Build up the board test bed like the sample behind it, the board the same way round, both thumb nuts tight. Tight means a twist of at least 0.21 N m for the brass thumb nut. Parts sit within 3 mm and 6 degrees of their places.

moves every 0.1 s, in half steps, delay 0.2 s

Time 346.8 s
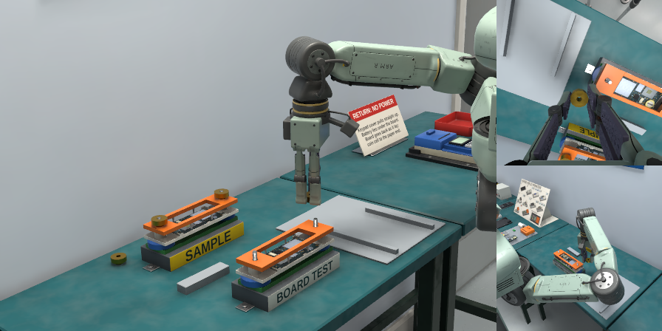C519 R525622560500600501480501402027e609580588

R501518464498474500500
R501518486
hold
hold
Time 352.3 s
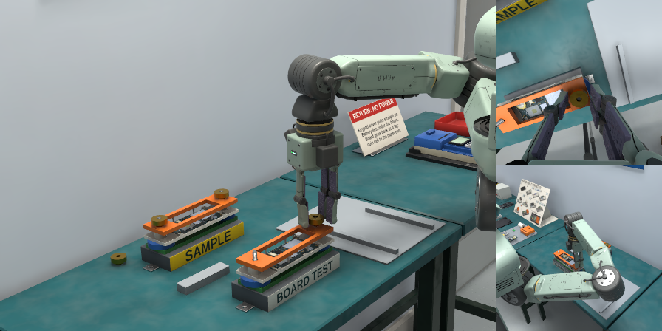C519 R526628551500600500567500574037e607582589

R500500500500376500500e502494498
R500500500500378500500e498506502
R500500500500378500500e498500500
R500500500500380500500e500496498
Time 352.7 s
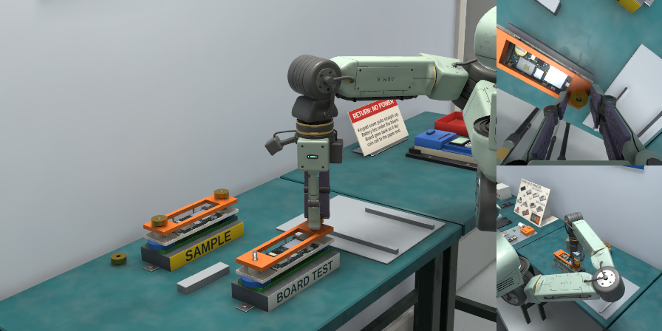C519 R526628551500600500495500600037e606582589

R500500500500380500500e500496498
R500500500500378500500e498502500
R500500500500376500500e498506502
R500500498500378500500e500494498
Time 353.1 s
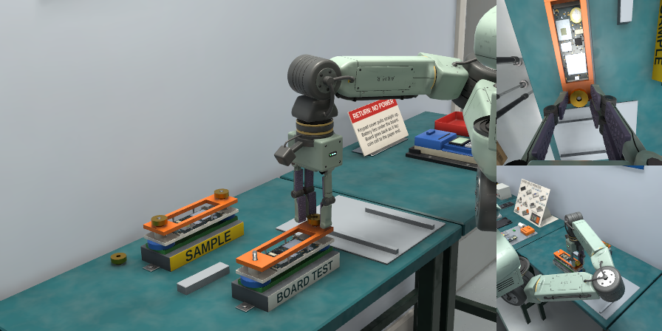C519 R526628551500600500413500549037e607582589

R500500498500378500500e498500500
R500500500500376500500e500500500
R500500500500376500500e498506502
R500500500502380500500e500494498
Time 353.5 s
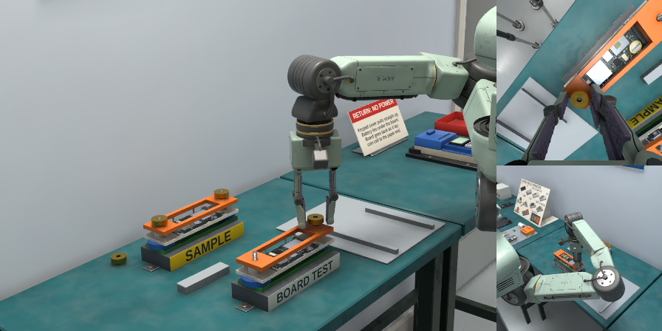C519 R526628551500600500404500474037e607582589

R500500500500380500500e498506502
R500500500500376500500e500500500
R500502500500386500480e498506502
R500500500500428500500
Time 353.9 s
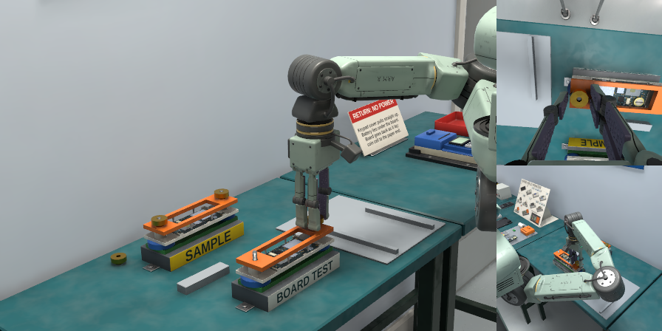C519 R526628551500600500460500408037e606583589

R500500500500474500500
hold
hold
hold
